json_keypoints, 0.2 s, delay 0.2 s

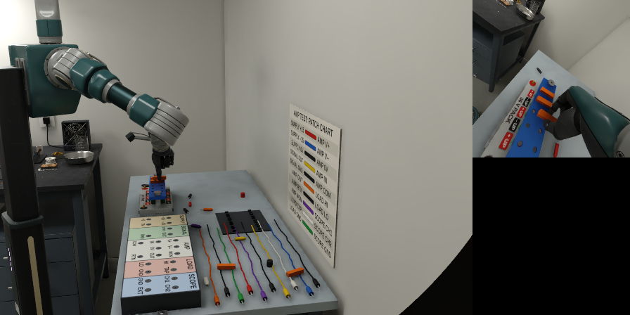R 378 -72 116, -1 0 -100, 56 83 -1, 1, tips 15 36 124, 16 60 125, 7 44 63, -10 42 56, -22 42 51. Base. Camera -447 -1554 627, 61 75 -26, 78 -63 -1
{"arm": {"points": [378.3, -71.2, 236.0, 371.6, -80.3, 116.0, 383.6, -62.7, 115.9], "thumb": [15.3, 35.7, 123.9], "index": [15.6, 59.8, 125.3], "middle": [6.7, 44.2, 62.9], "ring": [-10.3, 41.8, 56.0], "little": [-21.8, 41.7, 50.9]}, "base": [0.0, 0.0, 0.000]}

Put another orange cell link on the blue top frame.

{"arm": {"points": [376.9, -54.0, 219.5, 371.1, -63.1, 99.6, 380.9, -45.6, 99.5], "thumb": [16.1, 45.9, 121.3], "index": [17.6, 48.6, 121.3], "middle": [6.6, 44.2, 62.8], "ring": [-10.5, 42.0, 55.8], "little": [-21.3, 41.1, 51.6]}}
